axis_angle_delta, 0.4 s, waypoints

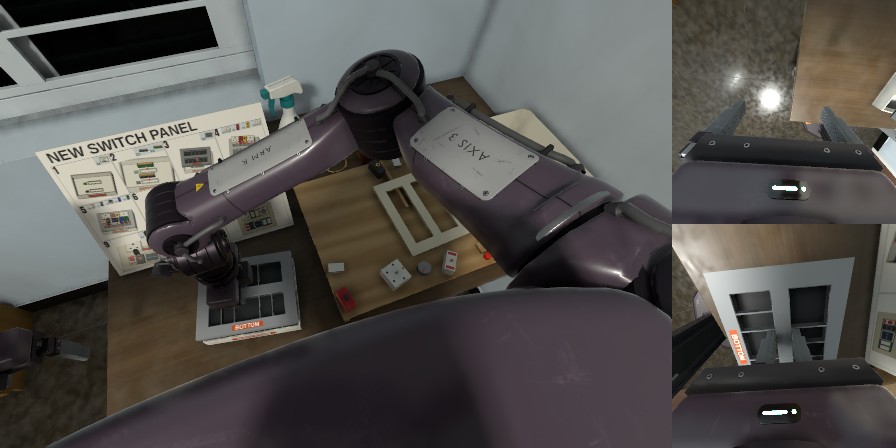R 366 99 76, 0 0 -100, 98 -18 0, 21. L 332 422 126, 0 0 -100, 0 -100 0, 110. Base. Head -20 60. Camera 117 -18 698, 47 -17 -87, -34 -94 0

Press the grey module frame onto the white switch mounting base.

right position: 0.0 -0.1 -1.2; rotation: 0.72 -0.67 -0.17 0.2; gripper: 0.0
left position: 0.0 -0.1 0.0; rotation: 1.00 0.02 0.00 0.1
base: 0.0 0.0 0.0
